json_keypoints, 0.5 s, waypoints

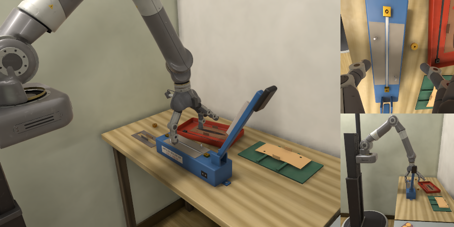R 573 -119 124, 9 -2 -100, 99 -7 9, 114, tips 0 -73 176, 30 125 157, 0 64 178, -30 125 157. Base. Camera -112 -789 593, 61 69 -38, 72 -68 -8
{"arm": {"points": [561.6, -117.1, 243.2, 506.4, -114.2, 117.4, 639.1, -123.8, 130.0], "thumb": [0.0, -72.9, 176.3], "index": [30.3, 124.7, 156.8], "middle": [0.0, 64.1, 178.0], "ring": [-30.3, 124.7, 157.0]}, "base": [0.0, 0.0, 0.000]}

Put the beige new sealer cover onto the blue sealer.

{"arm": {"points": [583.8, -160.9, 255.3, 555.3, -159.8, 128.7, 652.6, -166.7, 145.4], "thumb": [0.0, -57.9, 176.1], "index": [30.3, 124.8, 156.7], "middle": [0.0, 41.5, 178.0], "ring": [-30.3, 124.7, 157.2]}}
